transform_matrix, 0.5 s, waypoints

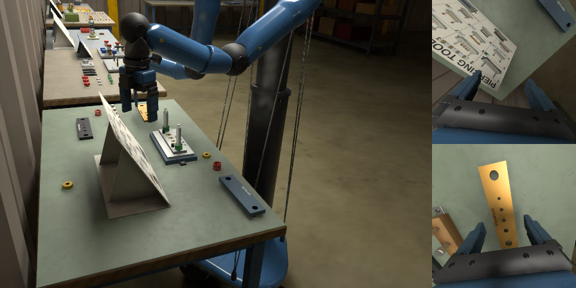R 95 -585 57, 0 0 -100, -85 52 0, 82. L 642 -1 324, 0 0 -100, 0 100 0, 94. Base. Camera 1256 710 691, -73 -52 -44, -61 79 5
right matrix: -0.523 -0.852 0.002 0.095 -0.852 0.523 -0.002 -0.585 0.001 -0.003 -1.000 0.057; gripper: 0.082
left matrix: -1.000 0.000 -0.004 0.642 0.000 1.000 -0.001 -0.001 0.004 -0.001 -1.000 0.324; gripper: 0.094
base: 0.000 0.000 0.000

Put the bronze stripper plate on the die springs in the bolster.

right matrix: -0.523 -0.852 0.004 0.092 -0.852 0.523 0.000 -0.587 -0.002 -0.003 -1.000 0.056
left matrix: -1.000 0.000 0.001 0.639 0.000 1.000 0.000 -0.003 -0.001 0.000 -1.000 0.326
base: -0.001 -0.001 0.001
